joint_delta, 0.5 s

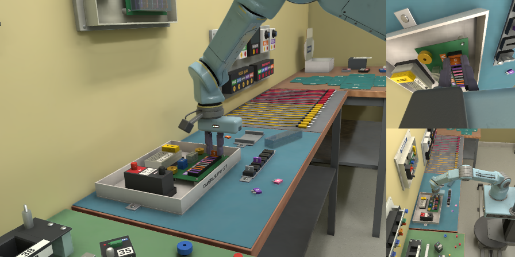R joints -32 56 -40 94 31 55 48, 612 74 40, 0 0 -100, -100 1 0, 17. Torso joints 520. Base. Camera 230 855 342, 47 -84 -27, -88 -47 -6

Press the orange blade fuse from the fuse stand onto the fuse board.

R500500499496496504501510
